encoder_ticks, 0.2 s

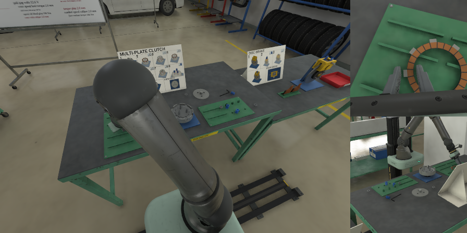R joints -43 29 -16 119 -64 -1 73, 543 253 20, 53 18 -83, 37 -93 4, 29. Torso joints 469. Base. Camera 6 124 626, 62 -22 -75, -34 -94 0
1561,2376,1861,3402,1318,2035,2876,29,469,0,0,2048

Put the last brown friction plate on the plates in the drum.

1552,2382,1849,3400,1321,2028,2876,29,469,0,0,2048
